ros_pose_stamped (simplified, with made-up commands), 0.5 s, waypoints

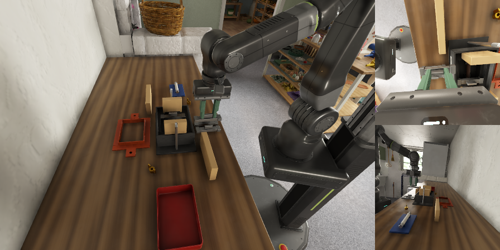R 438 106 108, 0 0 -100, 95 30 0, 31. Base. Camera 435 614 502, 11 -74 -67, -98 -17 3
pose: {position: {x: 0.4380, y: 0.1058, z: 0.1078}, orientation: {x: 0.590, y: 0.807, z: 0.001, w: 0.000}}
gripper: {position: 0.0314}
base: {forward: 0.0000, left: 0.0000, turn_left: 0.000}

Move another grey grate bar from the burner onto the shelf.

pose: {position: {x: 0.4199, y: 0.1059, z: 0.0338}, orientation: {x: 0.590, y: 0.808, z: -0.001, w: -0.002}}
gripper: {position: 0.0004}
